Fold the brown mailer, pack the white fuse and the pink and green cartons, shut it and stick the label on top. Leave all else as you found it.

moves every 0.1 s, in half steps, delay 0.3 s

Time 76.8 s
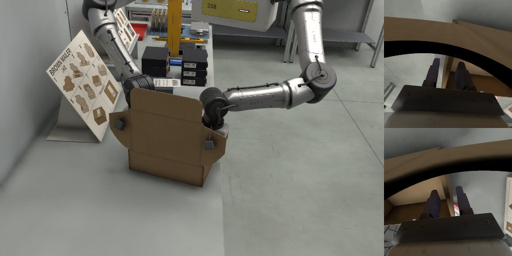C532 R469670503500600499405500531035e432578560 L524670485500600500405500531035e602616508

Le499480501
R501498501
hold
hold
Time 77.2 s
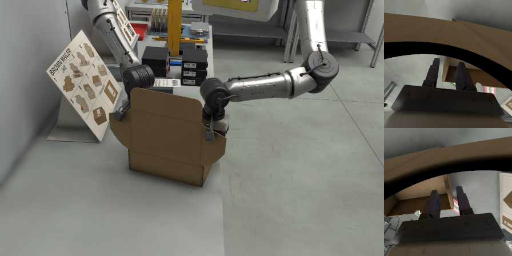C532 R469664503500600499405500531035e432571559 L524664485500600500405500531035e602608509

hold
R509498555500490500540 L545482482
R519496611501478499540e453474538 L582468465499506504500
R527496641501464499540e442490556 L581472466493526516500
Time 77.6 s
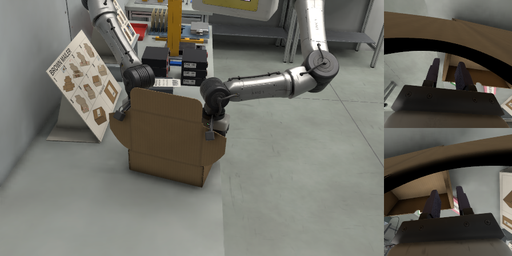C532 R469664503500600499405500531035e432571560 L524664485500600500405500531035e602609509

R527496638500450500540e447498557 L549484477485546527500
R521502635501446501535e451520561 L526488484483556533500
R518514621503448500500e463530553 L524486484483556536500
R517552587501456499500e484558540 L525484479483556536500
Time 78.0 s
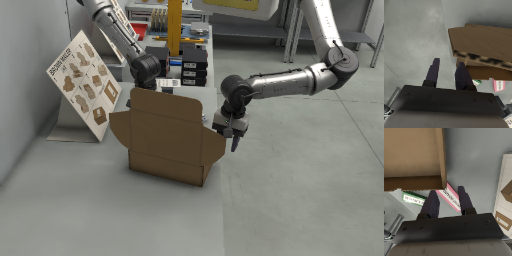C532 R474663529500600499400500507051e422569570 L538659479489599495412493548035e620604509

R511582549501468499500e504574525 L522484477483558536500
R505564521500482500500 L515486473483558536500
R500526506 L508484469480558536500
L499486466481556535500
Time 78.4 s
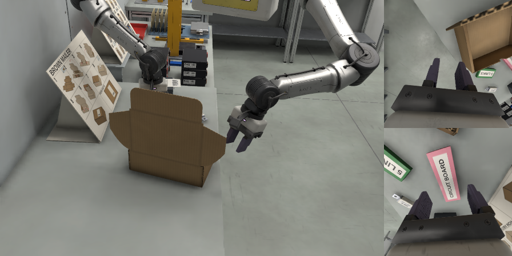C532 R477673548500600500403500476077e418579578 L543656475462592494443482580035e634602512

L492488468483558536500
L488488469483558536500
L482490469480558536500
L479490464481554535500
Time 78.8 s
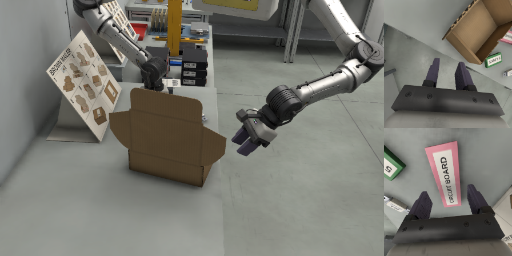C532 R477676548500600500404500472077e418582579 L543653468438579504485484598035e637602513

L479490464485548530500
L487492476491530519500
L494498492
hold
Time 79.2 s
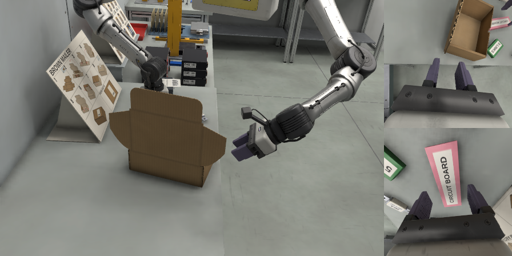C532 R477676548500600500404500473077e418582579 L539651461426563522526497597035e626606512

hold
R497534506501502501500
R496564510
R500566511501502499500
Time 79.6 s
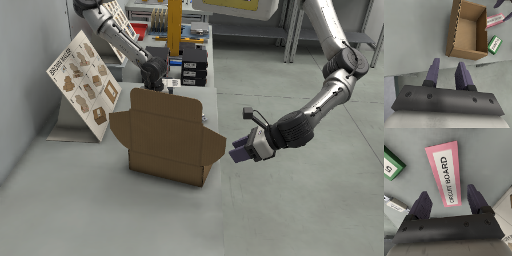C532 R477676548500600500404500473077e418582579 L539651460425561525531500595035e624606511

R502544504500502500460
R499522499
hold
hold
